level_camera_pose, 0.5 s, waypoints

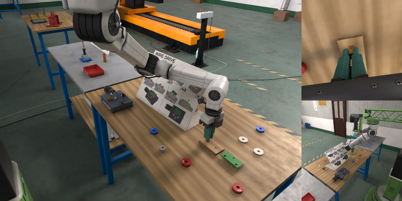R 255 645 756, 0 100 1, 83 0 55, 8. Base. Camera 695, 0 52 85, 100 0 0
R564661439500600501583500555008 B500500500

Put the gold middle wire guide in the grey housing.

R559649442500600501583500555000
